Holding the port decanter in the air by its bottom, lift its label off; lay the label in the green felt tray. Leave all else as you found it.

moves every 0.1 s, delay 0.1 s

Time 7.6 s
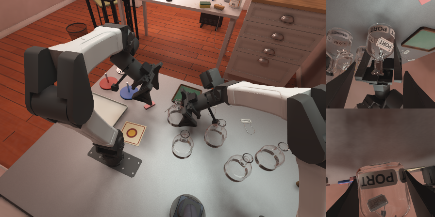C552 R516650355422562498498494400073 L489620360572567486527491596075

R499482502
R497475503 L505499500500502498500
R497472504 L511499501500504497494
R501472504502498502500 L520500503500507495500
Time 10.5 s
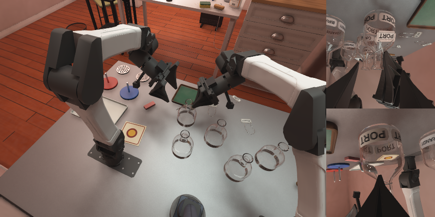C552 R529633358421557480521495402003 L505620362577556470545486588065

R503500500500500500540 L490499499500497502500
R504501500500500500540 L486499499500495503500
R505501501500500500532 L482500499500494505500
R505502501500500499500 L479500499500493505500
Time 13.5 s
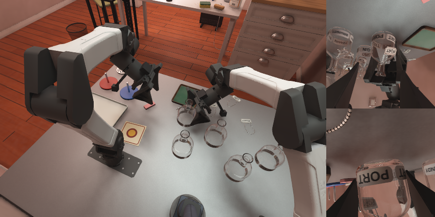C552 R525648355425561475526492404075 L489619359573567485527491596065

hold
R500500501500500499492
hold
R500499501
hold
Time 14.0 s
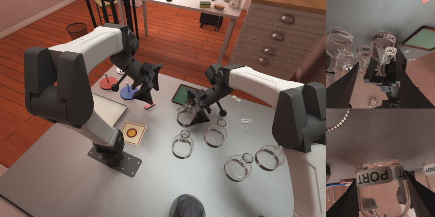C552 R525648355426562475526491404073 L489619359573567485527491596065

R500500500501500500492
hold
R500500500500500500500
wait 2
R499497501
R498495501
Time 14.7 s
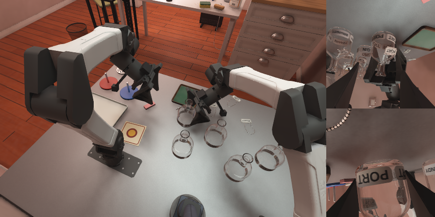C552 R525648355426562475526492404073 L489619359573567485527491596065

R495492503500501501500
R491490505
R487491508501502501500
R483494510501502501500
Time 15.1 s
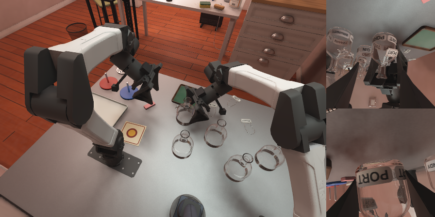C552 R523646357426563476524491403073 L489619359573567485527491596065

R482498511500502502500
R482500511501502503500
R486501510
R489503508
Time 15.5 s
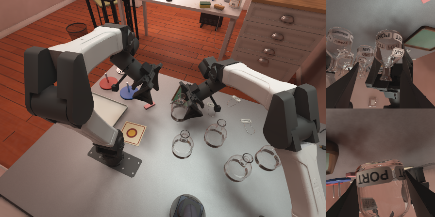C552 R518647360426563477522491403073 L489619359573567485527491596065

R492504505501501502500
R494502504
hold
hold
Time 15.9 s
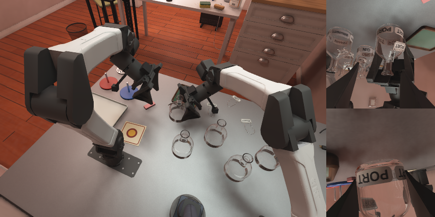C552 R517648361425563479521492403073 L489619359573567485527491596065

hold
R498500500500500502510
hold
R499500499
R502499500499501500500
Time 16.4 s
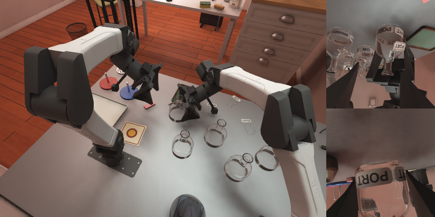C552 R517648361424562479521493403075 L489619359573567485527491596065

R505499500499503500500
R507498501500507500500
R508499499499512500500
R508500496498516499500
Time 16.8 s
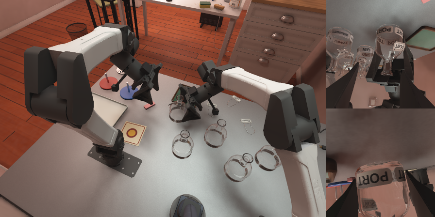C552 R518648362423561484515494401075 L489619359573567485527491596065

R507501494498518499500
R506502493498518499500
R505502493498517499500
R504502494498513499500
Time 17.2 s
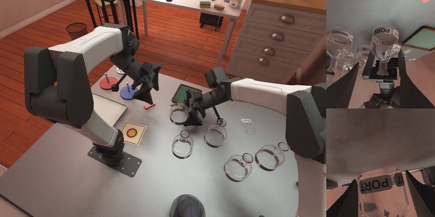C552 R520647361421561501493493400075 L489619359573567485527491596065

R503503494497508499500
hold
hold
R502506489493501499500
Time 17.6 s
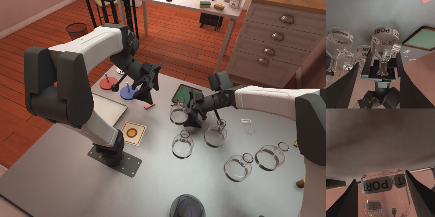C552 R521646362421561511484497401075 L489619359573567485527491596065

hold
hold
R499498499499500500500
R498497500501500501500
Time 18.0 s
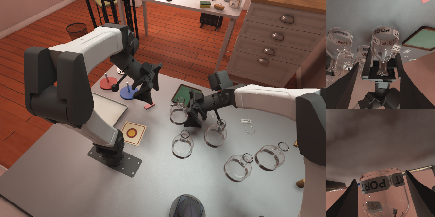C552 R521648360422562509484493402075 L489619359573567485527491596065

R496496502502500501500
R494493505505500502500
R492492506506500502500
R490492507506500502500
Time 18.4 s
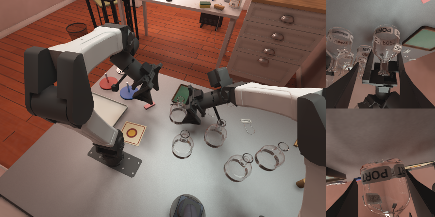C552 R520647360421561510484495401075 L489619359573567485527491596065

R490495506
R491495506
R494499503
R495500502
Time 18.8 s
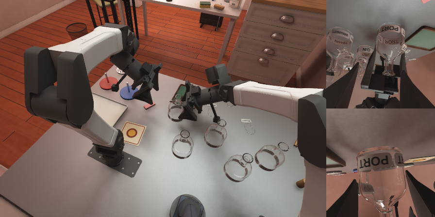C552 R517645362420559513484499401075 L489619359573567485527491596065

R497500502
hold
hold
R500500501498502500500
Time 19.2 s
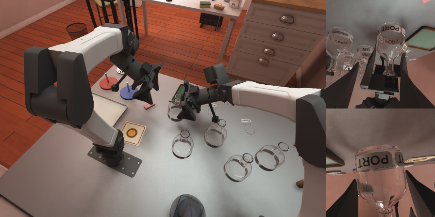C552 R516645362420559513484499401075 L489619359573567485527491596065

R500500500495504501492
R499500499
hold
R500501500498501500500
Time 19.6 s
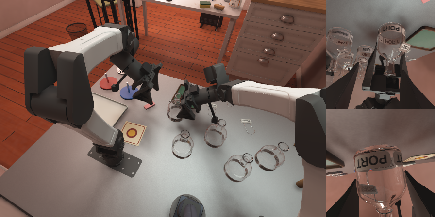C552 R516645362420559513481496402072 L489619359573567485527491596065

R500501499498500500492
hold
R500501498499500500500
hold
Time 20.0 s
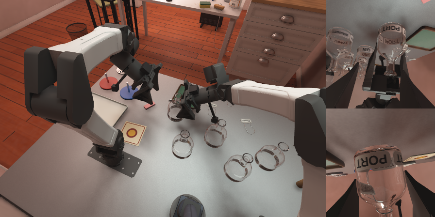C552 R516645362420559513481496402072 L489619359573567485527491596065

hold
R500500498
R500498498498498500500
R501496499498496500500
R500494499499493501500
R500492500499490502500
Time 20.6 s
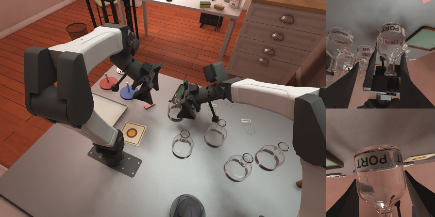C552 R517645362421560508485494401072 L489619359573567485527491596065

R499491501500488502500
R498491502500487503500
R498491503501486504500
R497491504501486504500
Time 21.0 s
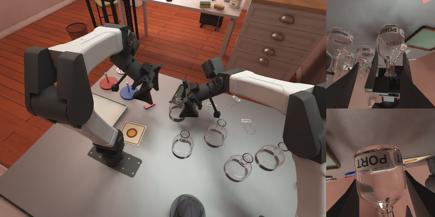C552 R518644362421561494500491400072 L489619359573567485527491596065

R496491504502487505500
R496492504502488505500
R496494503501490505500
R496496502501492505500
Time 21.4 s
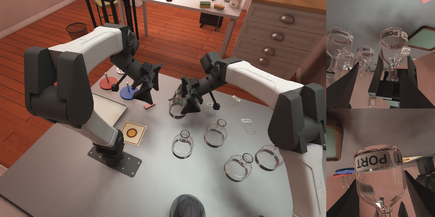C552 R518643362422560483514491401072 L489619359573567485527491596065

R496497501501494505500
R496498502
R496497503502498504500
hold
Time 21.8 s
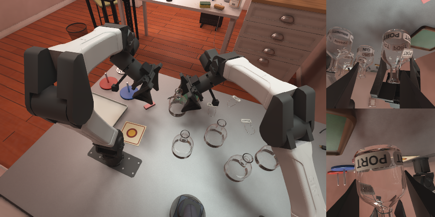C552 R518645362422559477520490403072 L489619359573567485527491596065

R495493504
hold
hold
hold
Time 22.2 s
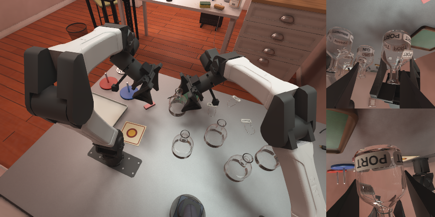C552 R519646361423559476521488403072 L489619359573567485527491596065

hold
hold
hold
hold
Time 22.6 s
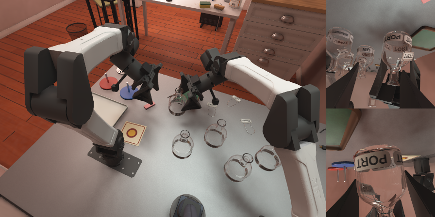C552 R518645362422559477521490403072 L489619359573567485527491596065

hold
hold
hold
hold
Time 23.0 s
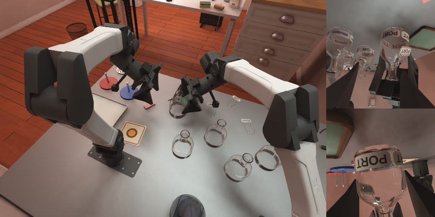C552 R518645362422559477521490403072 L489619359573567485527491596065

hold
hold
hold
hold
